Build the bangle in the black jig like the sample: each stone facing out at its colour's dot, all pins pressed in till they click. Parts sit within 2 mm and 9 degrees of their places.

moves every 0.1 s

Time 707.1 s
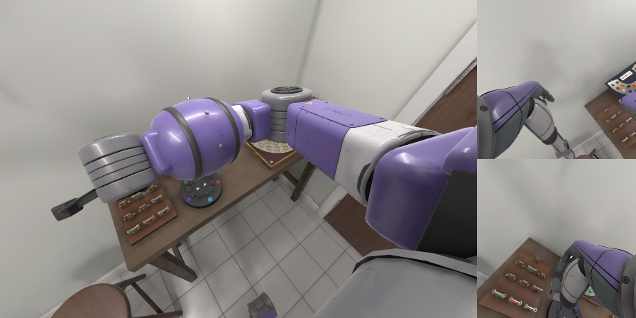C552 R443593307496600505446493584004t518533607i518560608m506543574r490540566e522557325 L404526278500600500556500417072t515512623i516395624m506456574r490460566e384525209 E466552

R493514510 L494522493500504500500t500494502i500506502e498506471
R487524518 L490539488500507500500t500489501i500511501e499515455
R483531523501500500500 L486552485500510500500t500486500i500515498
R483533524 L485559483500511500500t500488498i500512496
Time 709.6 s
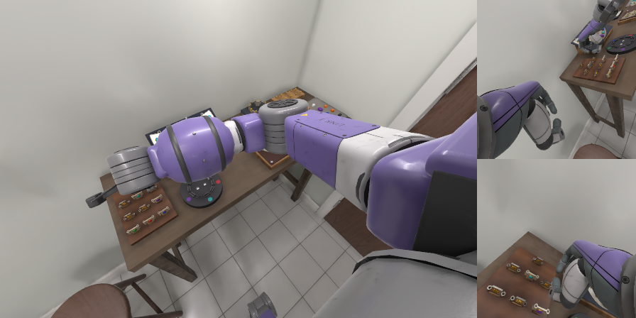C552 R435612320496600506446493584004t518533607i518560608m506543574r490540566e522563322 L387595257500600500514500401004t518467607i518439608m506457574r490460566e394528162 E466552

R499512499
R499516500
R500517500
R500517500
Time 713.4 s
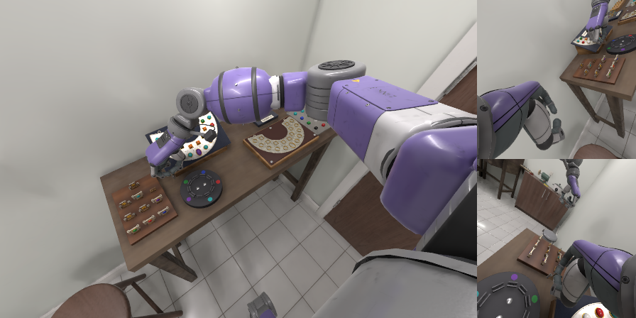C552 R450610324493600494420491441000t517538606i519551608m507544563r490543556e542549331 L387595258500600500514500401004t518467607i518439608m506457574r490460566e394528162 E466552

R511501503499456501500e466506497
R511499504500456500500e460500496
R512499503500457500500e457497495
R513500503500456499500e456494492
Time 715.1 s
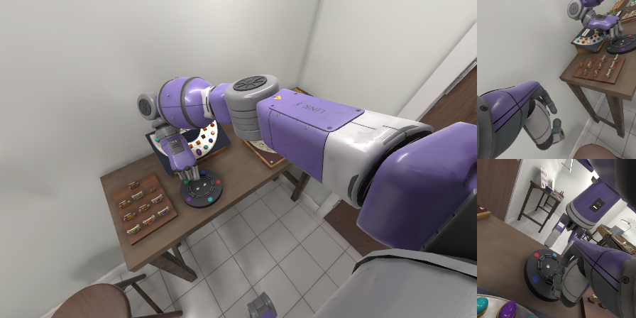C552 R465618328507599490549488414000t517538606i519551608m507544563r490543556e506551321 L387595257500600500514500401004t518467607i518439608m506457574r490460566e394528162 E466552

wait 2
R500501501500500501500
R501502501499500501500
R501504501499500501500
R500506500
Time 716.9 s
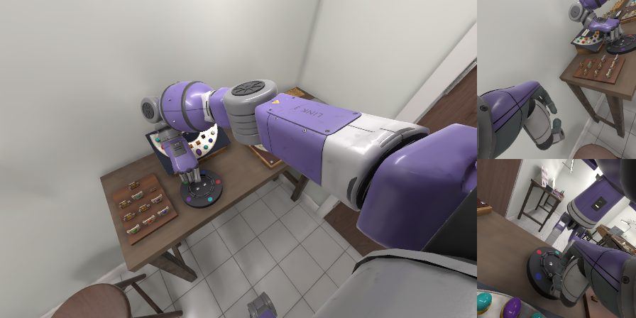C552 R465621328506599489549488414000t518538606i519551608m507545562r490543556e505553320 L387595258500600500514500401004t518467607i518439608m506457574r490460566e394528162 E466552

Rt499500500i500501500m500499501
Rt500499500
Rt500498500i500502500
Rt501497500i500502500
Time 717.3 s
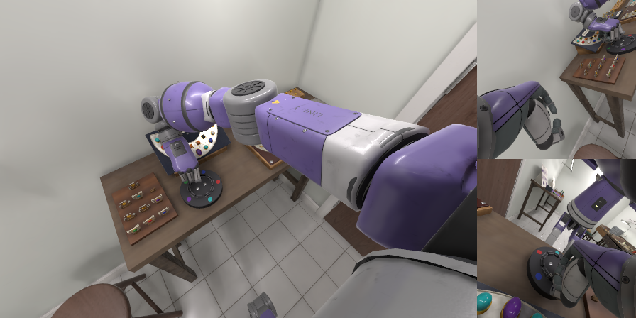C552 R465621328506599489549488414000t517537606i519553608m506544563r490543556e505553320 L387595258500600500514500401004t518467607i518439608m506457574r490460566e394528162 E466552

Rt500494501i499505500
Ri499508500m500499505r500498505
Rt500498500i499506500m500499507r500499505
Rm500500508r500500506
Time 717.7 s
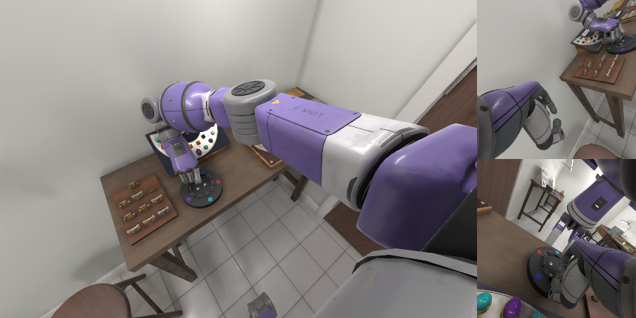C552 R465621328506599489549488414005t517532607i518560608m507543567r490541560e505553320 L387595258500600500514500401004t518467607i518439608m506457574r490460566e394528162 E466552

R500499500m500500506r500499505
R500492500m500500502r500499504
R499482500m500500502r500499503
R495476496500509500500
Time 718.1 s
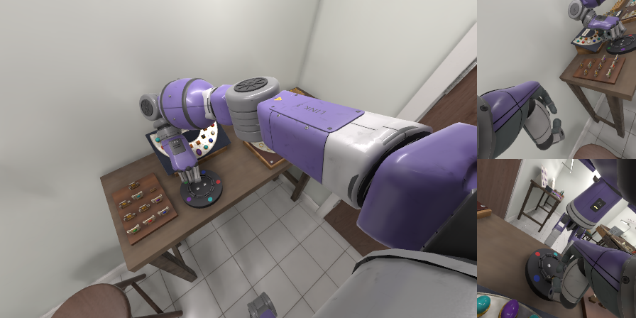C552 R465618328506599489549488414004t517533606i518561608m507543572r490540565e507551321 L387595258500600500514500401004t518467607i518439608m506457574r490460566e394528162 E466552

R490475492500521500500
R486482489500532500500
R485490488501538500500m500500501e532500513
R485497488501541500500e537503512
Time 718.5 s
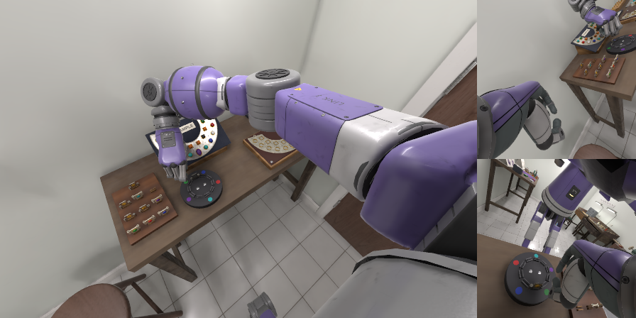C552 R460610324502599489513489402004t517533606i518561608m507543574r490540566e516550326 L387595257500600500514500401004t518467607i518439608m506457574r490460566e394528162 E466552

R486499489500543501500e541504511
R487500490500543501500e543505508
R489501491500543500500e543503506
R489501491500543500500e540501504
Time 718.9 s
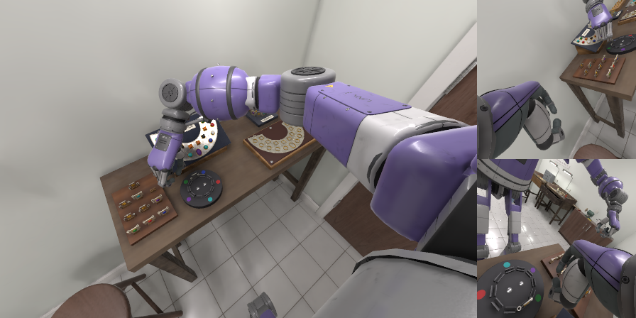C552 R454610320496600491455490411004t517533606i518561608m507543574r490540566e532551329 L387595257500600500514500401004t518467607i518439608m506457574r490460566e394528162 E466552

R489501491500543501500e536497503
R489501491501542500500
R490501491501540500500
R490500491500537500500
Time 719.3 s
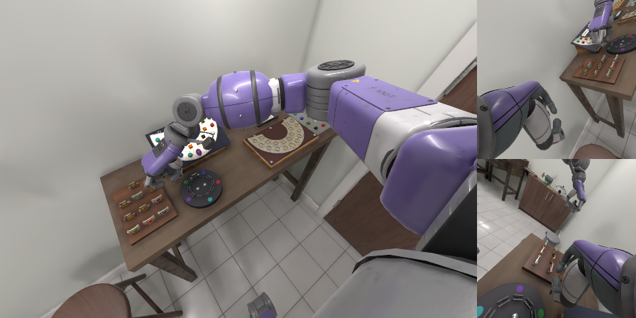C552 R449610317493600496414492450004t517533606i518561608m507543574r490540566e544548331 L387595258500600500514500401004t518467607i518439608m506457574r490460566e394528162 E466552

R491500491500535500500e509503499
R490500490500535500500e506525493
R489501491500538500500e501541487
R487500492500541500500e491541485
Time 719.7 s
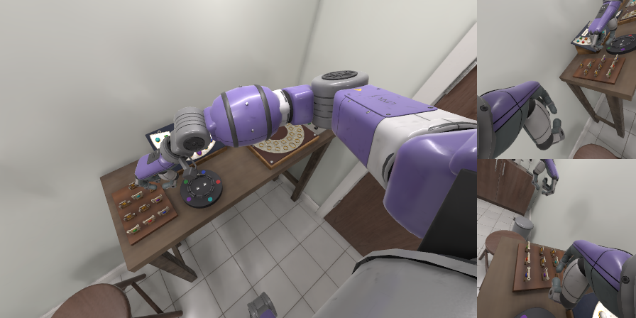C552 R446610313492600499400492497004t517533606i518561608m507543574r490540566e546555329 L387595257500600500514500401004t518467607i518439608m506457574r490460566e394528162 E466552

R486500492500544500500e479537484
R485500491501543500500e467531484
R484501489501543500500e457529481
R483502488500541499500e451526478
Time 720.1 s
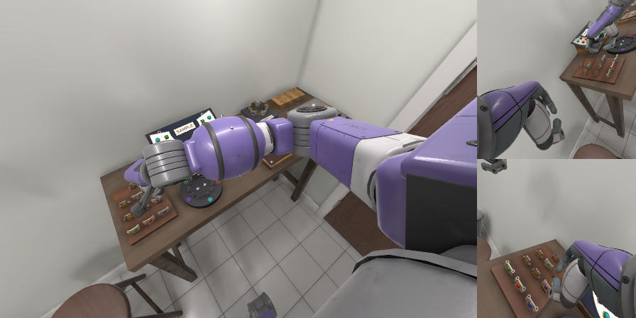C552 R440610309493600504417492554004t517533606i518561608m507543574r490540566e534568322 L387595257500600499514499401004t518467607i518439608m506457574r490460566e394528162 E466552

R484507488500535499500e453521476
R485512488500529499500
R490514491501518499500
R495512496501507499500
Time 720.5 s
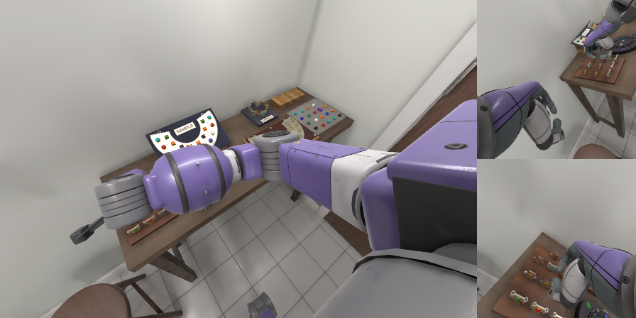C552 R434614305495600505444493583004t517533606i518561608m507543574r490540566e519576313 L387595258500600500514500401004t518467607i518439608m506457574r490460566e395528162 E466552

R499507500500502499500
R500503500
hold
hold
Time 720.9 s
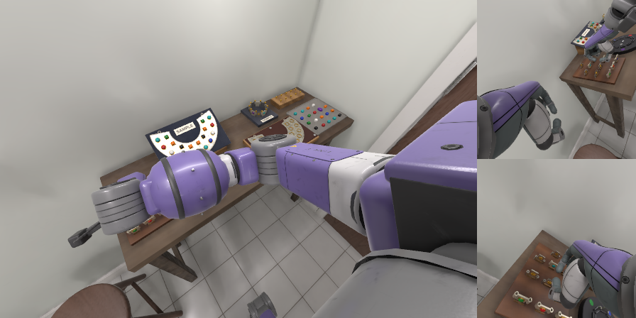C552 R434615305496600505446493584004t517533606i518561608m507543574r490540566e518576312 L387595258500600500514500401004t518467607i518439608m506457574r490460566e394528162 E466552

hold
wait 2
R500507500
R500513501
R500517500
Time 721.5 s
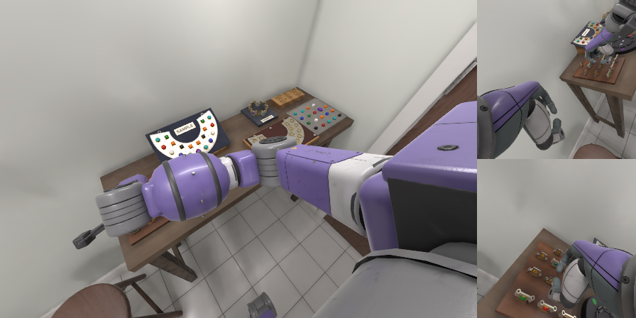C552 R434619305496600505446493584004t517533606i518561608m507543574r490540566e519577311 L387595258500600500514500401004t518467607i518439608m506457574r490460566e394528162 E466552

R500515500
R500509500
hold
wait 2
Rt500505500i501494500
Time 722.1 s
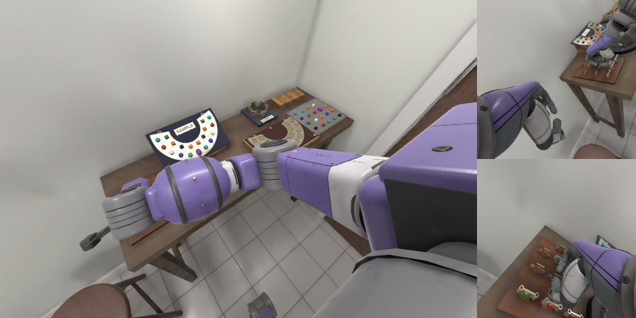C552 R434622305496600505446493584004t517533606i518561608m507543574r490540566e519579310 L387595258500600500514500401004t518467607i518439608m506457574r490460566e394528162 E466552

hold
hold
Ri501494499
hold
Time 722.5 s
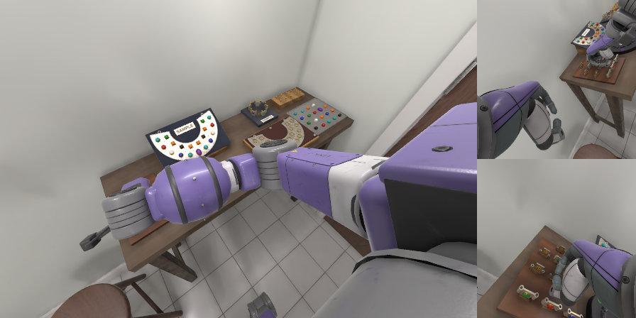C552 R434622305496600505446493584000t518538606i519555608m507543574r490540566e519579310 L387595258500600500514500401004t518467607i518439608m506457574r490460566e394528162 E466552

Rt500501500
R500501500t500499499i500499499
Rt501503497i501496497m500500498r500500498
Rt501507495i501493495m500500497r500500497
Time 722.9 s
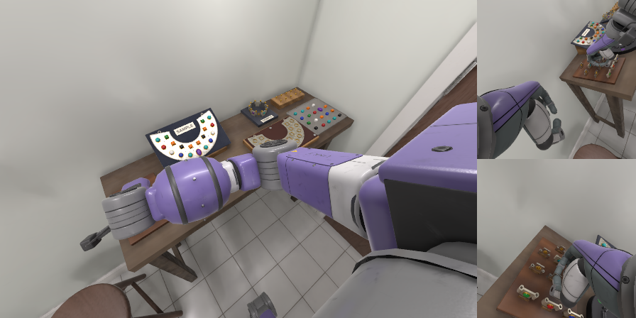C552 R434622305496600505446493584000t518537606i520552607m507543574r490540565e519579310 L387595258500600500514500401004t518467607i518439608m506457574r490460566e394528162 E466552

Rt501508496m500500497
R500494500t501508496i501492496m500500497r500500497
R500485499m500500497r500500497e497493505
R505476502501496501500t501509496m500500497e504488512
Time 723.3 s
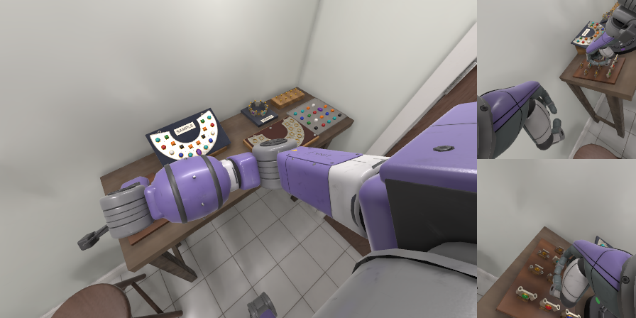C552 R434620305496600505446493584000t518538605i521551607m507543570r490540561e519578311 L387595258500600500514500401004t518467607i518439608m506457574r490460566e394528162 E466552

R513470508501490501500i500492495m500500497r500500497
R522474514500481500500
R528486517500472500500m500500497r500501497
R530497517500466500500
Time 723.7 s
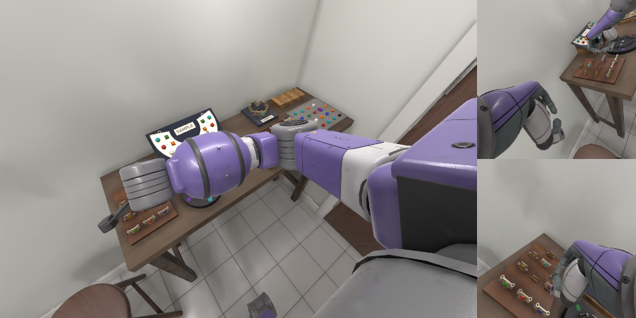C552 R441610309494600505427492568000t517538606i519551608m507543567r490541558e532571320 L387595258500600500514500401004t518467607i518439608m506457574r490460566e394528162 E466552

R529500516500463501500m500500497r500501498e560471519
R525500515500462501500
R525500515500460501500
R523501514499462501500m500501499r500502499
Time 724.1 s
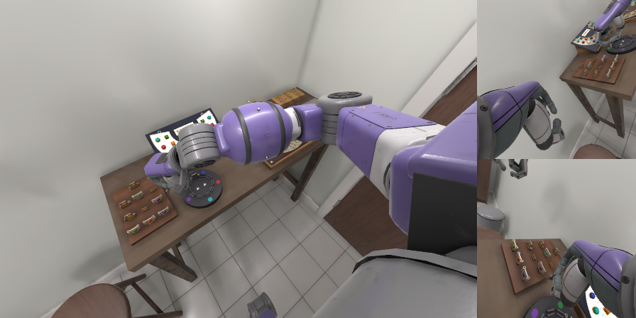C552 R452610315492600502403491521000t517538606i519551608m507543564r490542556e553559326 L387595258500600500514500401004t518467607i518439608m506457574r490460566e394528162 E466552

R521500513499466502500e521464509
R519500513499469501500
R519500515499469501500
R519500514499469501500
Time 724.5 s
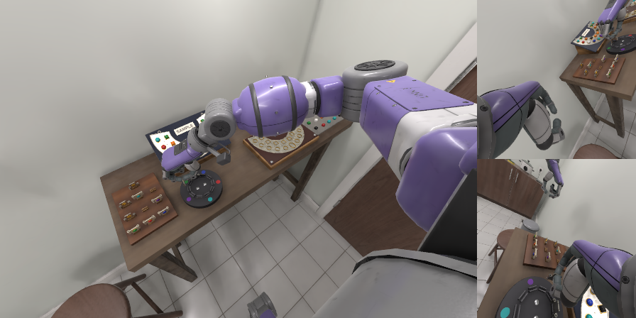C552 R460610320490600497404490476000t517538606i519551608m507544563r490543555e560547329 L387595258500600500514500401004t518467607i518439608m506457574r490460566e394528162 E466552

R522500514499468501500
R526500515499466500500
R527505516499468501500
R524515514499475501500
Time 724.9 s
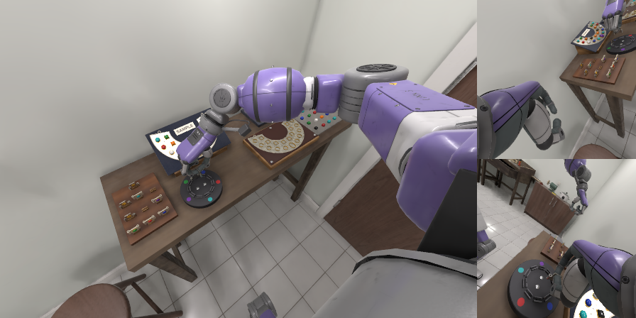C552 R470610326491599492424488437000t517538606i519551608m507544563r490543555e559549328 L387595258500600500514500401004t518467607i518439608m506457574r490460566e394528162 E466552

R517521509499484500500
R508518504
R502512501
R500506500
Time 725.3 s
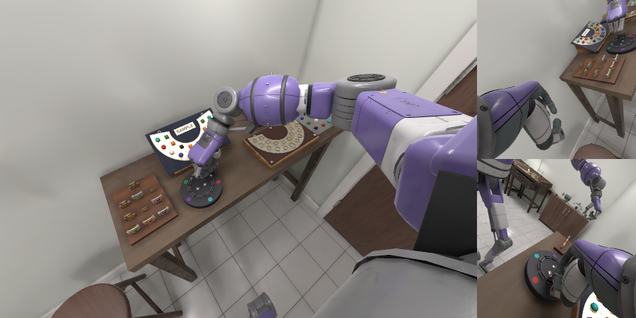C552 R475617329492599490433487427000t517538606i519551608m507544563r490543555e557553328 L387595257500600500514500401004t518467607i518439608m506457574r490460566e394528162 E466552

hold
hold
R500500500
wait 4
R500501500499500499500
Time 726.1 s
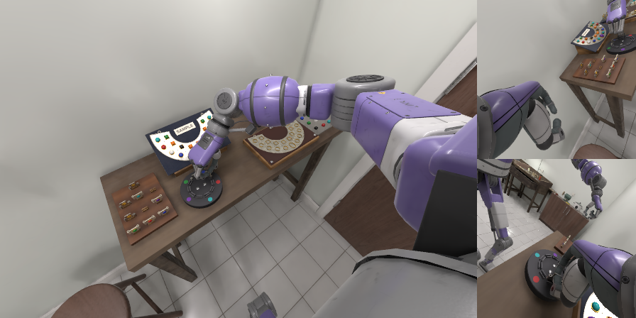C552 R475618329492599490433488427000t517538606i519551608m507544563r490543555e557553328 L387595257500600500514500401004t518467607i518439608m506457574r490460566e394528162 E466552

R499503500
R499505500
R500506500
R501506500
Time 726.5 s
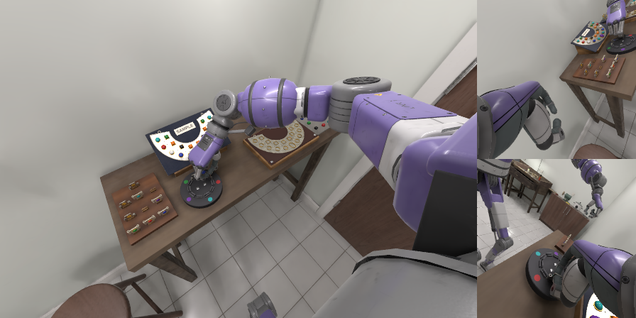C552 R475620329493599489433487427000t517538606i519551608m507544563r490543555e556554328 L387595257500600500514500401004t518467607i518439608m506457574r490460566e394528162 E466552

R500505500e498499501
R500503500
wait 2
Rt502507497i501493496m500501500
Rt501502499i501498499m500501500
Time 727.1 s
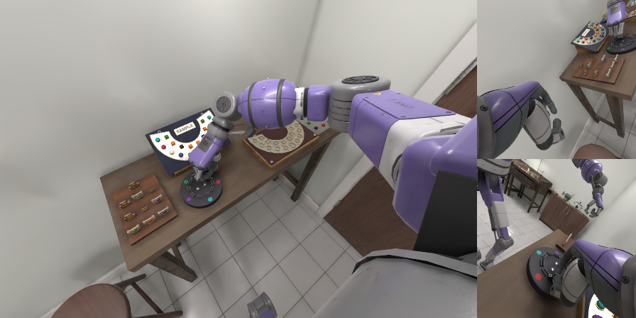C552 R475621329493599489433487427000t517538606i519551608m507544563r490543555e556554328 L387595257500600500514500401004t518467607i518439608m506457574r490460566e394528162 E466552

Rt500499500i500501500m500499500
Rt500498500m500499500
Rt500498500i500502500
Rt500497500i500503500
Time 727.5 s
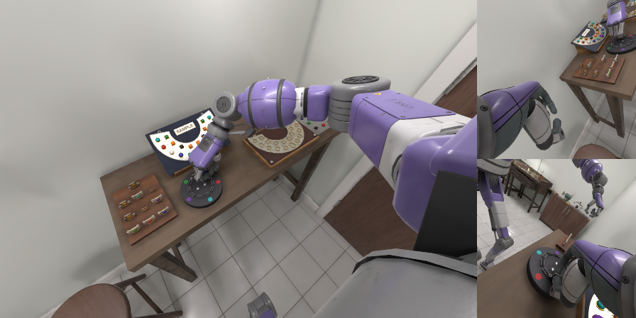C552 R475621329493599489433487427000t517536606i519552608m507544563r490543555e556554328 L387595257500600500514500401004t518467607i518439608m506457574r490460566e394528162 E466552

Rt500494501i499507500m500500502r500499502
Rt500496500i499508500m500500506r500499505
Rt500499500i499506500m500500507r500499505
Rm500500506r500499505
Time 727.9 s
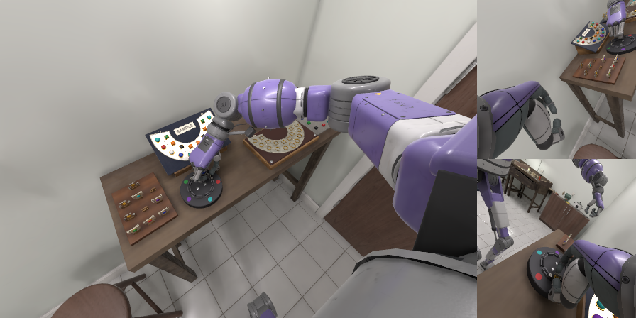C552 R475621329493599489433487427005t517532606i518560608m507544568r490542560e556554328 L387595257500600500514500401004t518467607i518439608m506457574r490460566e394528162 E466552

R500498500m499500505r500499505
R500490500m499500504r500499504
R497481500500501500500r500499503
R487474499500507500500r500499502
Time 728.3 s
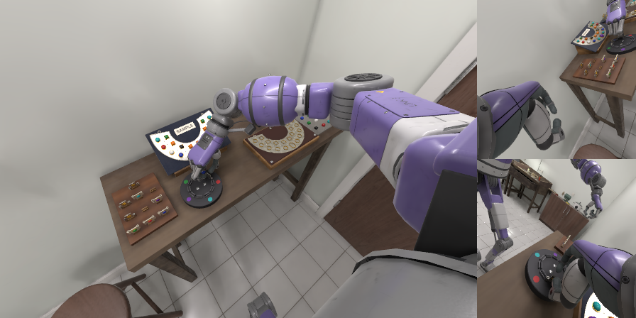C552 R474617329493599489433488427004t517533606i518561608m506544573r490541565e556552328 L387595257500600500514500401004t518467607i518439608m506457574r490460566e394528162 E466552

R475474497500515500500
R466482496501524499500
R464493495501531499500e496490503
R466499495501534499500
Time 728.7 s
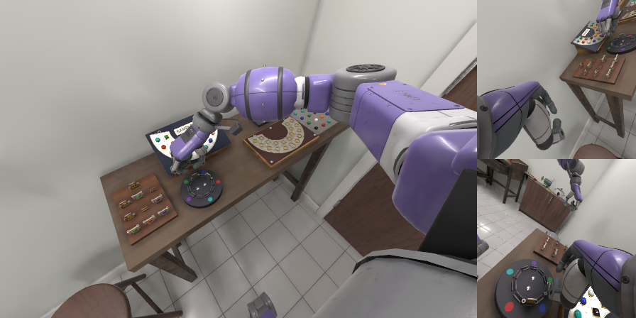C552 R462610327492599493414489451004t517533606i518561608m506544574r490540566e555549329 L387595258500600500514500401004t518467607i518439608m506457574r490460566e394528162 E466552

R471500496501533500500
R474501495501532500500e491496503
R474500495501532500500e490510499
R475500495501532500500e487524495
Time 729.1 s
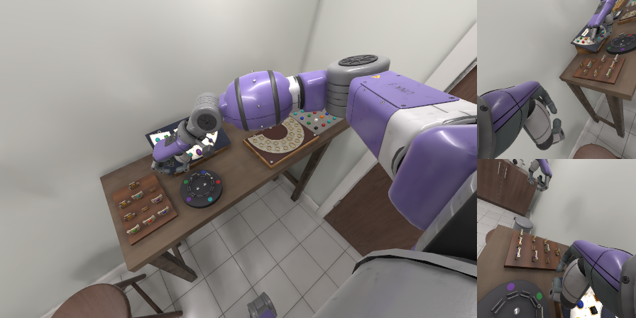C552 R451610326491600498401491493005t517533606i518561608m506544574r490540566e551547330 L387595257500600499514499401004t518467607i518439608m506457574r490460566e394528162 E466552

R473500496500535500500e479529493
R471500497500538499500
R468499497501539499500
R466499497501539499500
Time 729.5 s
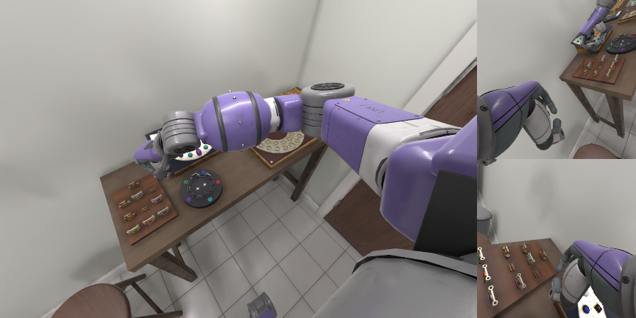C552 R439610324492600502410492542005t517533606i518561608m506544574r490540566e539559327 L387595257500600500514499401004t518467607i518439608m506457574r490460566e394528162 E466552

R465501496501537499500
R464503495500534499500
R464508495500528499500e444508478
R470513496500519499500e455500482
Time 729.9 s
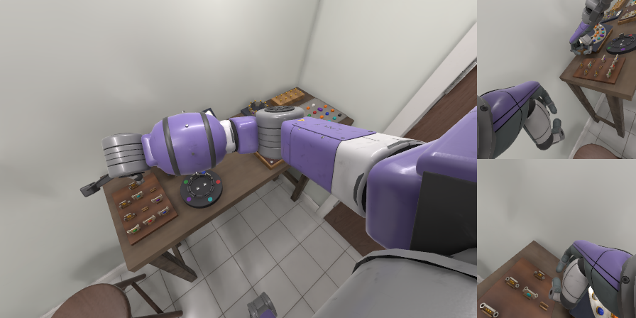C552 R425611323495600505438493578005t517533606i518561608m506544574r490540566e517565320 L387595258500600499514499401004t518467607i518439608m506457574r490460566e394528162 E466552

R481514498501510499500e472499488
R493512499
R499507500500501500500
hold
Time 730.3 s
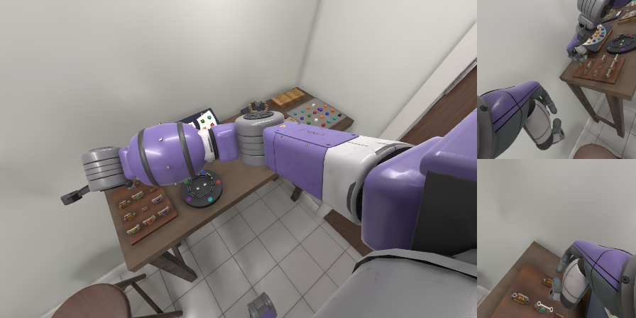C552 R420615322496600506445493584005t517533606i518561608m506544574r490540566e510565316 L387595258500600500514499401004t518467607i518439608m506457574r490460566e394528162 E466552

hold
hold
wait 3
R500507500
R500513501500501500500
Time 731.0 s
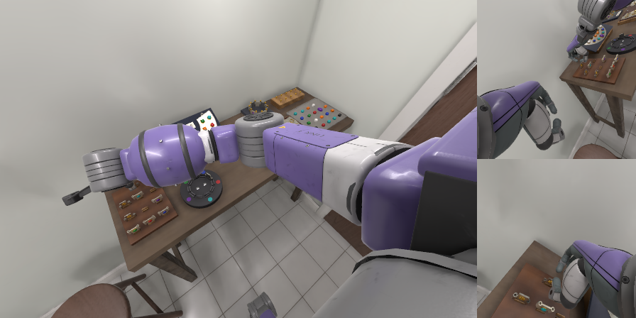C552 R420617322496600506446493584005t517533606i518561608m506544574r490540566e510566316 L387595258500600500514500401004t518467607i518439608m506457574r490460566e394528162 E466552

R500516500
R500514500
R501510500
hold
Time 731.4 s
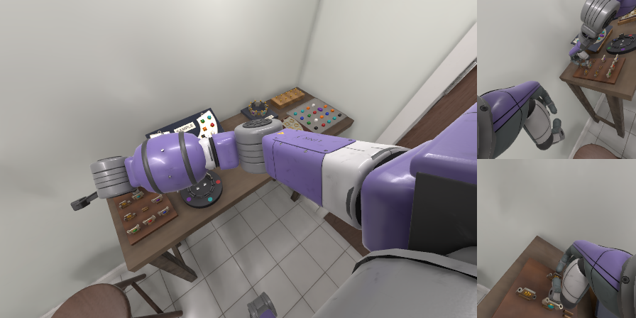C552 R420622322496600506446493584005t517533606i518561608m506544574r490540566e510568314 L387595258500600500514500401004t518467607i518439608m506457574r490460566e394528162 E466552

R500500501
hold
hold
Rt500502500i500497499
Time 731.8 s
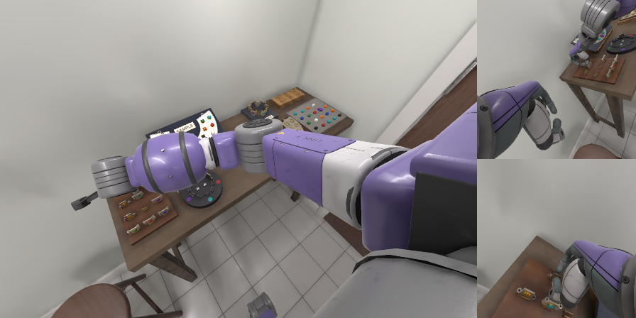C552 R420622322496600506446493584004t517533606i518561608m506544574r490540566e510568314 L387595258500600500514500401004t518467607i518439608m506457574r490460566e394528162 E466552

Rt500505500i500495500
Ri500495500
Ri500495500
Ri501494499
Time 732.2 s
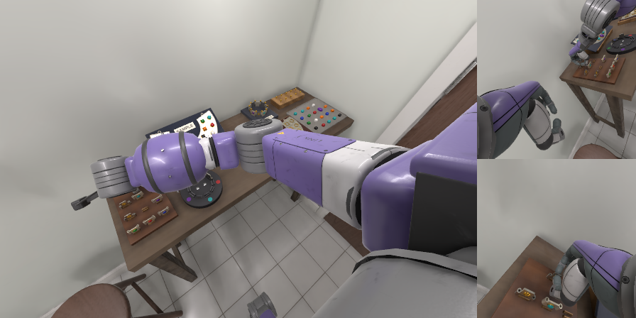C552 R420622322496600506446493584000t517538606i518556608m506544574r490540566e510568314 L387595258500600500514500401004t518467607i518439608m506457574r490460566e394528162 E466552

hold
Rt500501500i500496499
Rt500498500i500499500
Rt501502498i501497498r500500499
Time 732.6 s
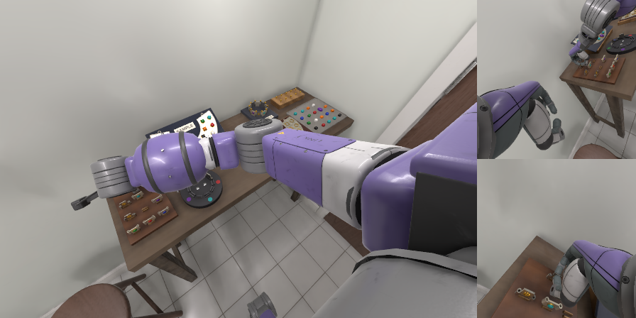C552 R420622322496600506446493584000t517537606i519553608m506544574r490540566e510568314 L387595258500600500514500401004t518467607i518439608m506457574r490460566e394528162 E466552

Rt501506496i501493496m500500497r500500497
R500499500t502509495i502491495
R500491500t501507496m500500497r500500497
R502481500t501509496m500500497r500500497
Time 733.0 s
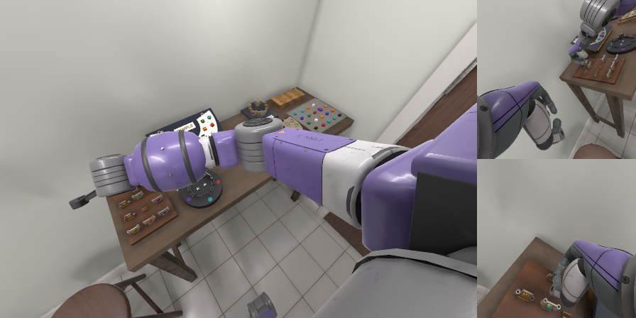C552 R420620322496600506446493584000t518538606i519551607m506544570r490540562e510568314 L387595258500600500514500401004t518467607i518439608m506457574r490460566e394528162 E466552

R512472499500498500500m500500497e512488513
R525469498500495500500m500500497r500500497e525487519
R541479498501491500500i502492495m500500497r500501497e544491522
R553492498501487501500e559496520
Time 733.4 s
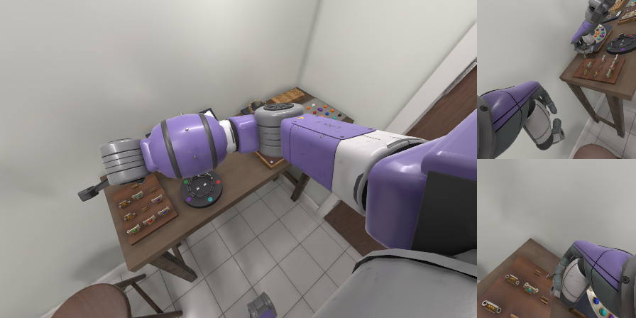C552 R432610322495600507439492579000t517538606i519551608m506544567r490541559e519564321 L387595258500600500514500401004t518467607i518439608m506457574r490460566e394528162 E466552

R558500498501483501500m500500497r500501498e569495517
R558501497500480501500e572490512
R558501497500479501500m500501497r500501498e574485506
R557500497500479501500e573481500
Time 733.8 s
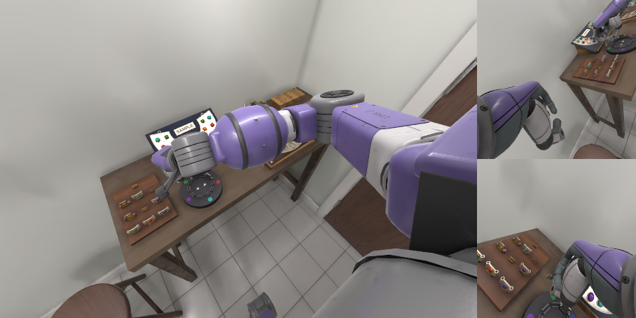C552 R455610321491599506420489560000t517538606i519551608m506544563r490542557e548560326 L387595258500600500514500401004t518467607i518439608m506457574r490460566e394528162 E466552

R558501497500481501500e572478494
R558503497500483501500e569476488
R548511498500488501500e554482485
R534520499500493501500
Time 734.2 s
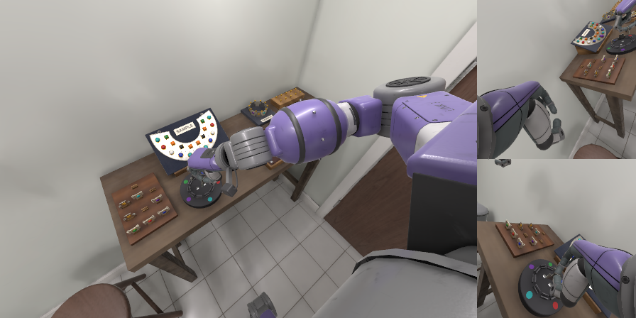C552 R475612320488599505410487542000t517538606i519551608m506545563r490542556e574552322 L387595258500600500514500401004t518467607i518439608m506457574r490460566e394528162 E466552

R518521499
R507516500
R500508500
hold
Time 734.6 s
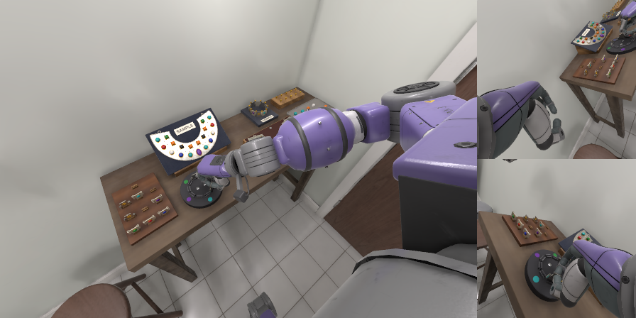C552 R479618320488599504410487541000t517538606i519551608m506545563r490542556e579553320 L387595257500600500514500401004t518467607i518439608m506457574r490460566e394528162 E466552

hold
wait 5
R500501501
R500503502
R500505501
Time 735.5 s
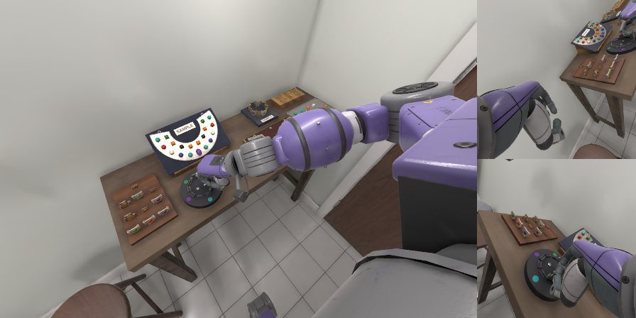C552 R479619320488599504410487541000t517538606i519551608m506545563r490542556e578553320 L387595257500600500514500401004t518467607i518439608m506457574r490460566e394528162 E466552

R500506500
R500506500
R500505500
hold
